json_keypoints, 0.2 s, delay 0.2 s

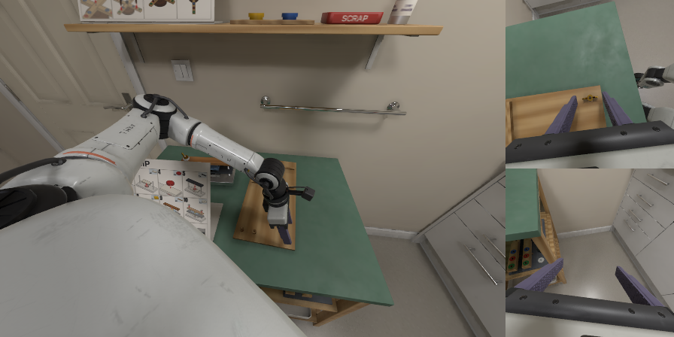R 395 -357 790, 70 12 -71, 17 -99 0, 128. L 418 156 846, 15 -26 -96, -86 -51 0, 62. Base. Head 42 42. Camera 132 56 1376, 55 50 -67, 67 -74 0
{"right": {"points": [311.5, -371.2, 874.5, 382.3, -283.9, 789.4, 407.8, -429.7, 789.7]}, "left": {"points": [399.9, 186.9, 960.7, 382.6, 135.4, 846.2, 453.0, 176.9, 846.1]}, "base": [0.0, 0.0, 0.000], "head": [0.734, 0.733]}

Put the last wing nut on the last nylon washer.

{"right": {"points": [311.6, -371.2, 874.4, 382.5, -283.8, 789.4, 407.9, -429.6, 789.6]}, "left": {"points": [399.7, 186.4, 928.7, 384.5, 135.8, 814.1, 450.9, 176.2, 813.9]}, "base": [-0.1, 0.1, 0.000], "head": [0.732, 0.733]}
